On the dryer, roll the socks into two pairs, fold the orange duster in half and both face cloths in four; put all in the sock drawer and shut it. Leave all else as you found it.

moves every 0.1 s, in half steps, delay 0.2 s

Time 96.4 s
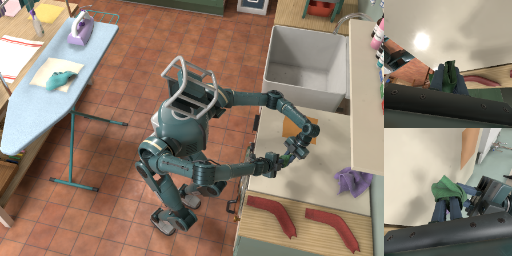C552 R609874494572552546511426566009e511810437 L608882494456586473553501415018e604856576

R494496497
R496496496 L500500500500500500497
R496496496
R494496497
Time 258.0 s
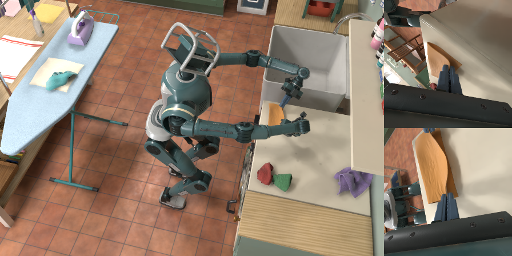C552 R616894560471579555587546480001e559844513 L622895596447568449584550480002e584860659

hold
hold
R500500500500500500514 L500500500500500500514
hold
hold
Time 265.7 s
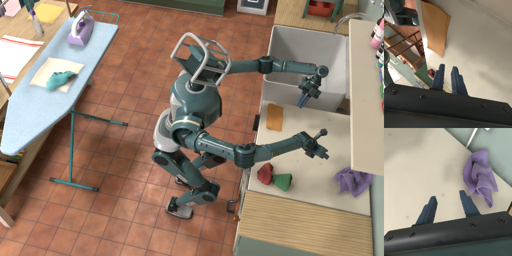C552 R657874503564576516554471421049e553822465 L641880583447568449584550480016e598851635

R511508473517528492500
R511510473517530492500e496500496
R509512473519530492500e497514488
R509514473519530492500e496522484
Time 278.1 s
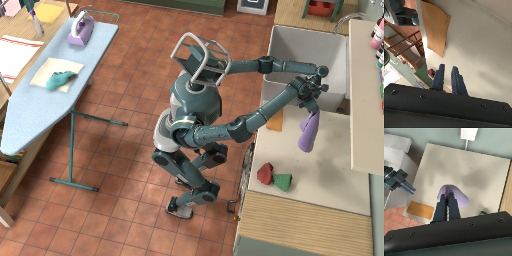C552 R635817527551585514526501403005e547798481 L641880583447568449584550480016e598851635

hold
hold
hold
hold
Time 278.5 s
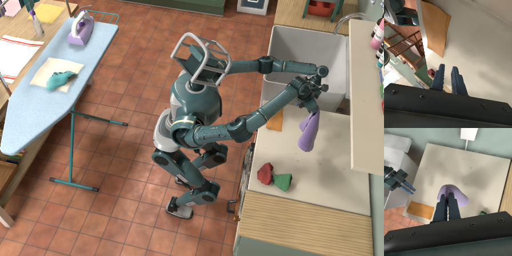C552 R635817527551585514526501403005e547798481 L641880583447568449584550480016e598851635

hold
hold
hold
hold
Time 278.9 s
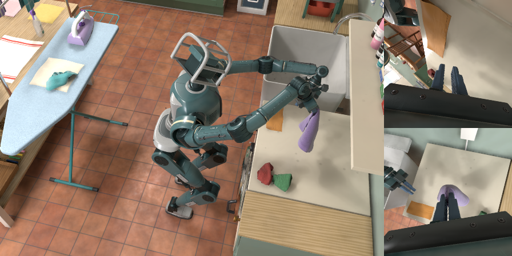C552 R635817527551585514526501403005e547798481 L641880583447568449584550480016e598851635

hold
hold
hold
hold
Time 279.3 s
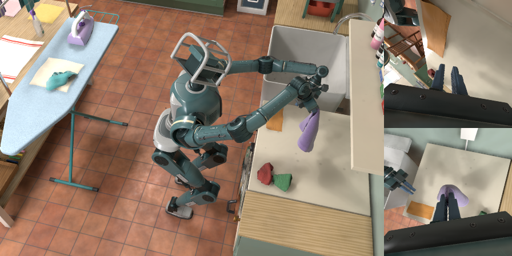C552 R635817527551585514526501403005e547798481 L641880583447568449584550480016e598851635

hold
hold
hold
hold
hold
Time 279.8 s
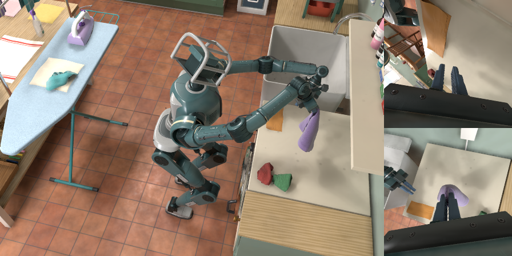C552 R635817527551585514526501403005e547798481 L641880583447568449584550480016e598851635

hold
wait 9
R500500500500502500500 L498498500499502494524
R500500500500506500500 L498494498499506488500
R498498500500512500500 L496490498498510482500
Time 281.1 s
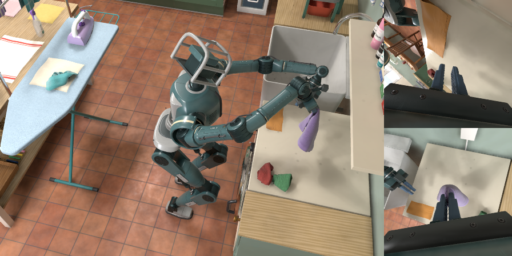C552 R635817527551585514526501403005e547798482 L641880583448568449584550480016e598851636

R498498498500516500500 L496486496497514476500
R498500498500518500500 L493484495496516470500
R500500500500520500500 L493484493496516468500
R500500500498522500500 L491484493496516468500
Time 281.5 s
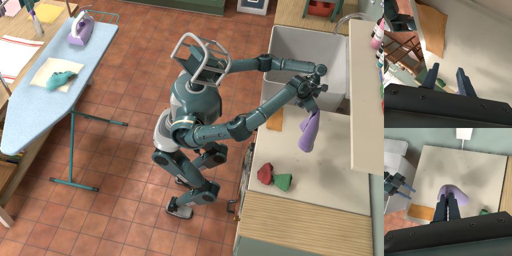C552 R635817526552585509516501401005e547796483 L640878583454575452589536472040e597850641

R498500500498522498500 L491484491496518468500
R498500498500522498490 L493484491496518468500
R498500498500522500500 L493484489496518468500
R500498498500522500500 L493486489496516468500
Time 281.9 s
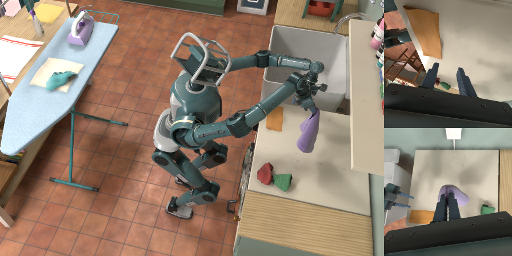C552 R634817526553585500500500400004e546794486 L638875581467583455590514460040e595849647

R500498498500522500500 L491488489496516468500
R498500496500522500500 L490486487496516468500
R498500498500522500500 L490486485496518468500e491490523
R500500498500520500500 L490488485496518468500e491490523
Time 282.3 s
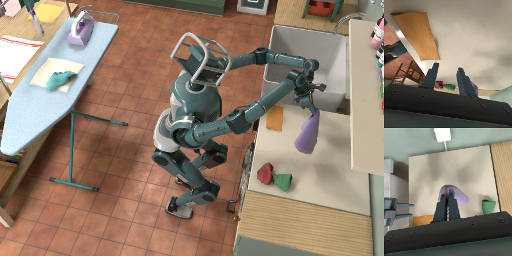C552 R634817526552585492485500401004e546793490 L636872578482588455585491448040e593849652

R500500498500520500500 L490488485496516468500e492498521
R500498496500522498500e499490522 L490488485498516468500
R498498496498522498500 L490488485500516468500
R498500498498522500500 L488488485502516468500
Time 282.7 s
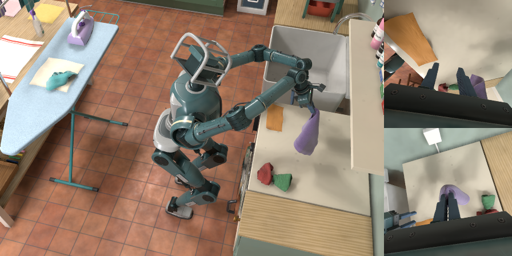C552 R634817525551585484470500405004e547792494 L634869575498589454573470439040e591847656

R500502498500522500500 L488490483504516467500
R500500498500522500500 L488488481506514467500
R498498496500522500500 L486488480506514467500
R498498496500522500500 L483488478506516469500
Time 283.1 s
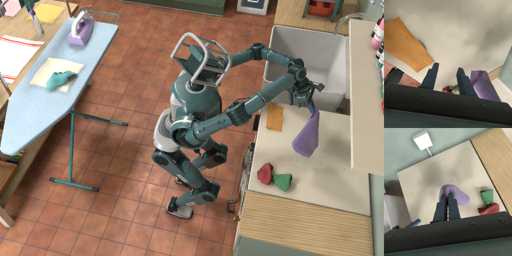C552 R634817525548585476455500411004e547791499 L632866572514588455556456430040e590846658

R498500496500522500500 L483490478506516469500
R498500498500520500500 L485488474504514467500
R498500498500520500500 L485488474504514467500
R500500496500522500500 L485490474506516467500
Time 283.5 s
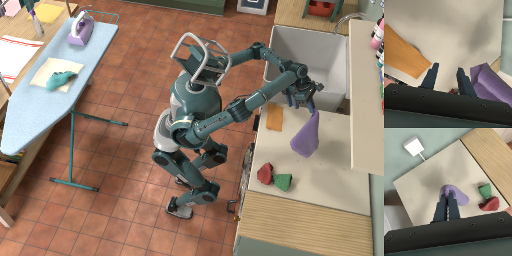C552 R633817524543585469441500419004e549792503 L628864567530585457536448423040e590845658

R500502496500522500500 L485492474506516467500
R498500498500520500500 L485492474504516467500
R498500498500518498500 L487492473504514467500
R498500498500516498500 L489496475508512469500
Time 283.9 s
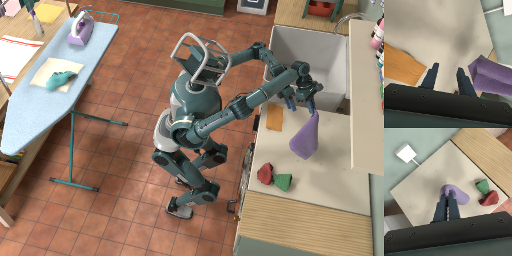C552 R633817524538585463430500429004e551793508 L625862561545577455513445418040e591845657

R498500498500512500500 L489496475512508468500
L489498475514506466500
L491496475514504466500e512484466
L491496473514504468500e512480466
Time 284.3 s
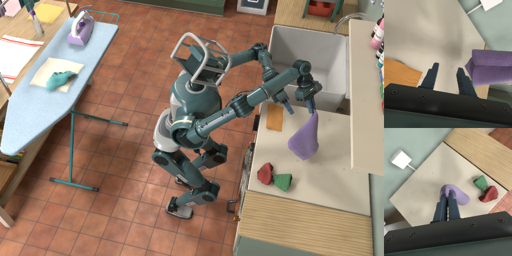C552 R633817523534585459423500436004e552794511 L622861556559568456494450414040e593844652

L489496473514504468500
L489496473516504468500
L489496473516504468500
L489496471514504466500
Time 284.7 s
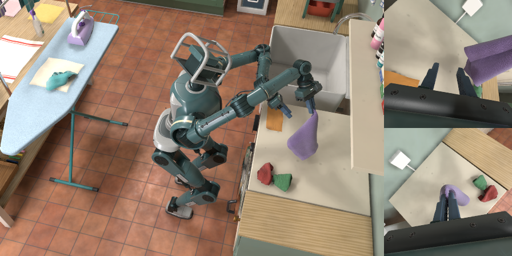C552 R633817523534585459423500436004e552794511 L620860550573556460480462410040e595840644

L489496471514504466500
L491496471516502466500
L490496469516502468500
L491496471515504470500
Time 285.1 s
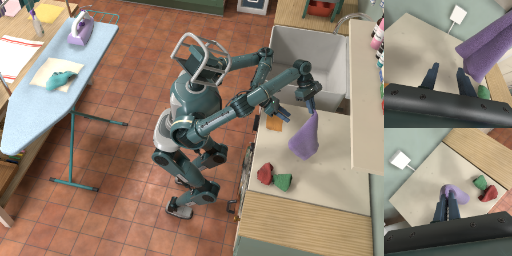C552 R633817523534585459423500436004e552794511 L618859544584540464470479407040e598838634

L491496475513504472500e501484460
L494498481510502479500
L494498485506502485500
L497500492
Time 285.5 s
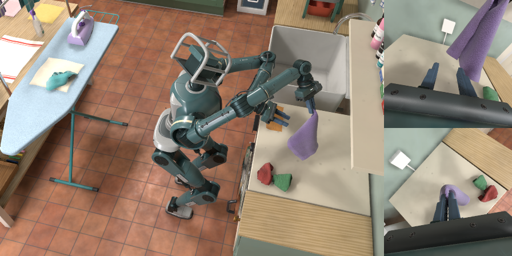C552 R633817523534585459423500436004e551794511 L616858538590525465465496407040e598835625

L500500498502500498500
hold
hold
hold
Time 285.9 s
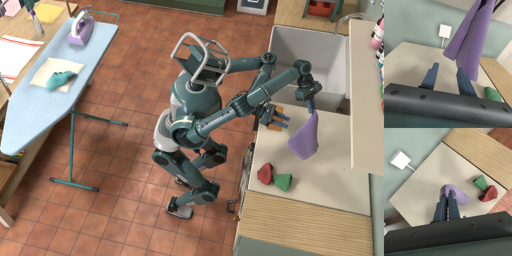C552 R633817523534585459423500436004e551794511 L615858537591521465464500407040e598835624

hold
hold
L503502494500496498500
L509504487497490494500
L514506480497484492500
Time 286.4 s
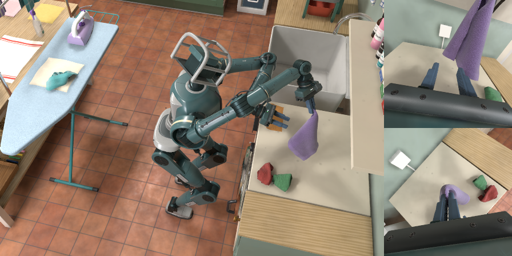C552 R633817523534585459423500436004e551794511 L616858537592520466465500406040e598835623

L520506478499480490500
L524506479499478488500
L526508481496476486500
L530508484497480490500e493510455
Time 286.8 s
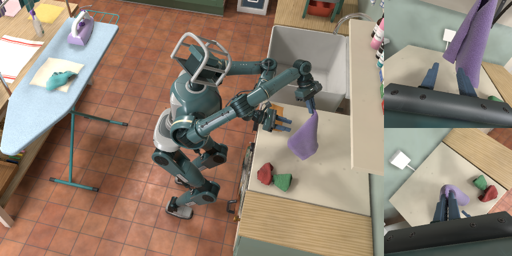C552 R633817523534585459423500436004e551794511 L620859532597513479479501402040e598838611

L533504488497486492500e495502472
L533502492
L531504492
L526506495
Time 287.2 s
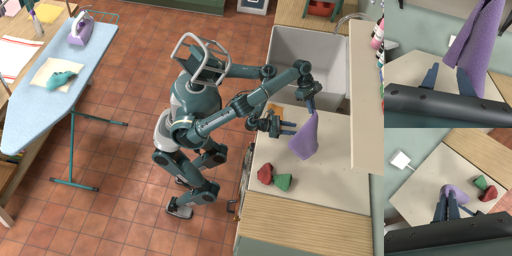C552 R633817523534585459423500436004e551794511 L626860529599507489489499401040e597839605

L518504496
L510500497
hold
hold
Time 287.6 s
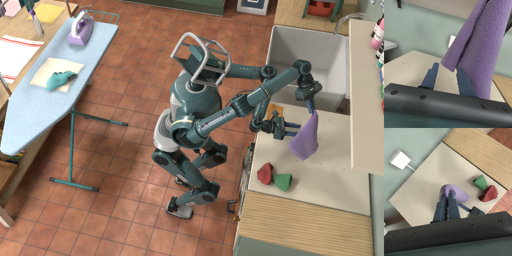C552 R633817523534585459423500436004e551794511 L630861528599507489489499401040e597840605

hold
hold
hold
hold
hold
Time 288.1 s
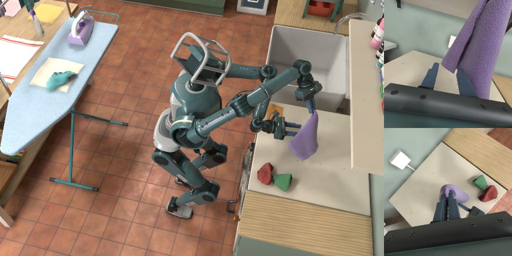C552 R633817523534585459423500436004e551794511 L630861528599507489489499401040e597840605

L502502498502504500500
L505502495502508500500
L511500493500512500500
L515500492500514500500
L517500494500510500500
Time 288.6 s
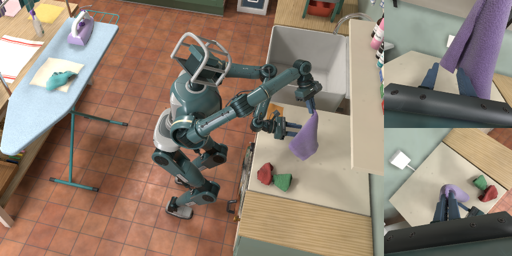C552 R633817523534585459423500436004e551794511 L632861527598507484484500401040e598840607

L520500496e501496508
L520500496e500496502
L520500498e500498502
L518502498e500500504
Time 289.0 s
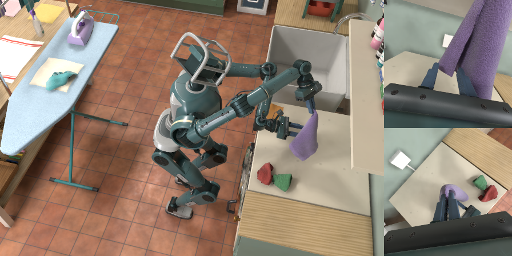C552 R633817523534585459423500436004e551794511 L636861526598507480480500402040e598839609

L518500500e500500504
L514498500e500500502
L508500501e500498502
L504500500
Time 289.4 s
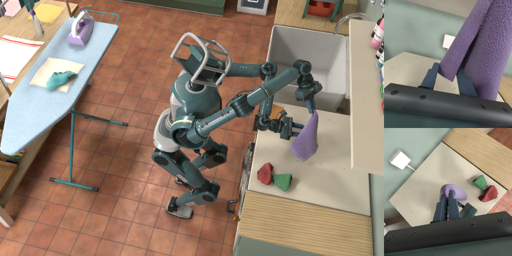C552 R633817523534585459423500436004e551794511 L639861526598507480480500402040e598839610

L502500500
hold
hold
hold
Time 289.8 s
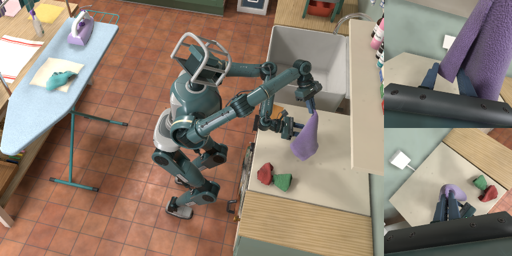C552 R633817523534585459423500436004e551794511 L640862526598507480480500402040e598839610

hold
hold
hold
hold
hold
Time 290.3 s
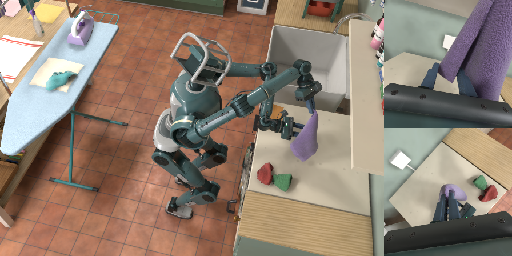C552 R633817523534585459423500436004e551794511 L640862526598507480480500402040e598839610

hold
hold
hold
L500500500500500500460
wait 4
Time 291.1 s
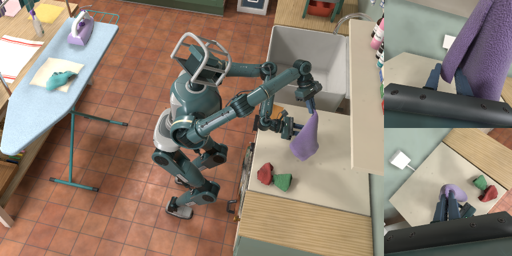C552 R633817523534585459423500436004e551794511 L640862526598507480480500402021e598839610

hold
hold
hold
hold
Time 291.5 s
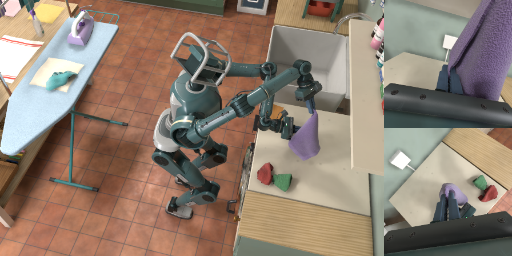C552 R633817523534585459423500436004e551794511 L640862526598507480480500402003e598839610

hold
hold
hold
hold
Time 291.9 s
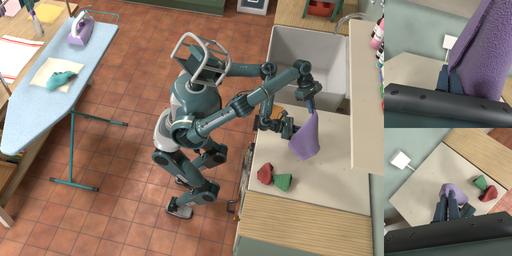C552 R633817523534585459423500436004e551794511 L640862526598507480480500402003e598839610

hold
hold
hold
hold
hold
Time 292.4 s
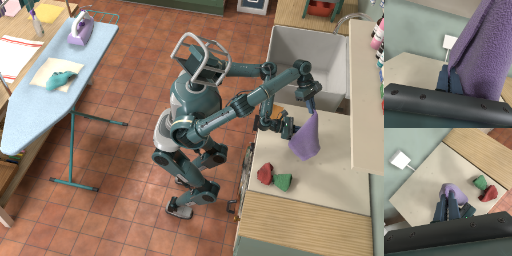C552 R633817523534585459423500436004e551794511 L640862526598507480480500402003e598839610

hold
R498500496500496500500 L498498504504504502500
R495498495500490502500 L497494508510506501500
R491498491500484502500 L496492515516510500500
R489500489500480502500 L496490517520514502500
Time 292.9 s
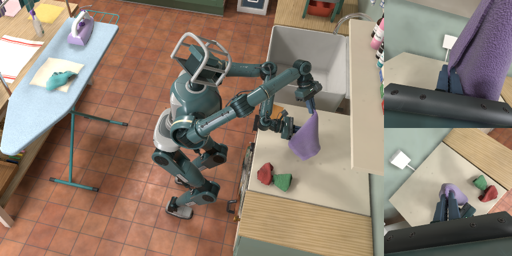C552 R632817523535585460425500434004e551793509 L640861526597508478478502402003e598838612

R488500487500476504500 L494488521525518503500
R488498487500472504500 L493488523527518503500
R488498487500472504500 L493488523529520503500e492460549
R486500486500472504500 L494486521529520503500
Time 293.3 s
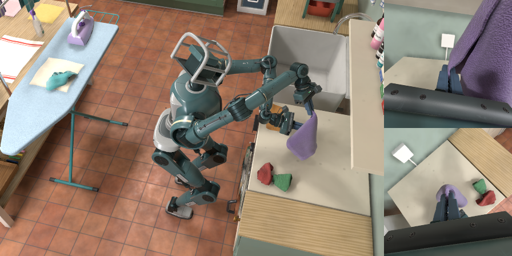C552 R630817521539586466436499423004e547790499 L639859530594513470468517407003e598832621

R486502488500472504500 L494484521527518503500
R488502487500472504500 L492486519527518503500
R489502489500470504500 L492486519529520503500
R489504489500470504500 L492486521529520503500e479460543
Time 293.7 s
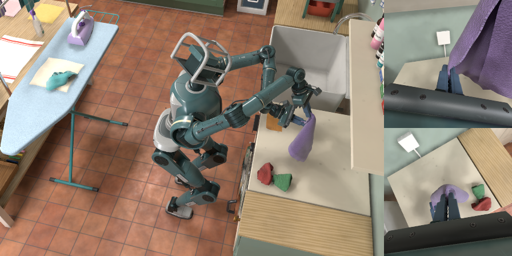C552 R627817518543587475453497412004e543790490 L637856535589522461455534417003e595825631

R488508487500472504500 L492484521527518503500
R489510489500472504500 L492484519527518503500
R489510489500472504500 L492484519529520503500
R489512491500472504500 L492484519529520503500
